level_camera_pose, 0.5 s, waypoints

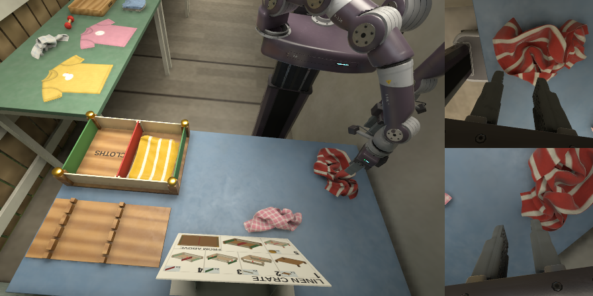R 515 633 356, -1 100 1, 68 0 73, 30. L 618 595 508, 0 100 0, -31 0 -95, 38. Base. Camera 1644, 5 83 55, 100 -6 0
R629658339499600501568500573030 L654649377500600500469500405038 B500500500

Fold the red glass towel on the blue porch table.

R629689339 L654679377500600500469500405038
